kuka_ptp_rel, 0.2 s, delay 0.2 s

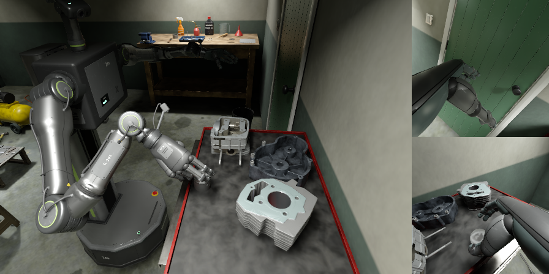R joints 25 52 130 34 -96 96, 634 -404 93, 49 41 -77, 64 -77 0, 78, tips 18 8 148, 29 104 150, 7 104 149, -12 48 78, -25 47 71. L joints 8 75 116 35 -40 109, 668 513 146, 70 -54 -47, -67 -72 -18, 114, tips 18 13 147, 25 -124 148, 5 -124 149, -15 -125 145, -33 -123 122. Torso joints 695. Camera 744 -974 600, -13 82 -56, 99 14 -3

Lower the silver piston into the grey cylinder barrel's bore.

R: PTP_REL {A1 -1.02, A2 -1.33, A3 -0.29, A4 -1.44, A5 0.77, A6 -0.95}
R: GRIP(78.3)
L: PTP_REL {A1 0.02, A2 -0.03, A3 -0.01, A4 0.02, A5 -0.02, A6 -0.05}
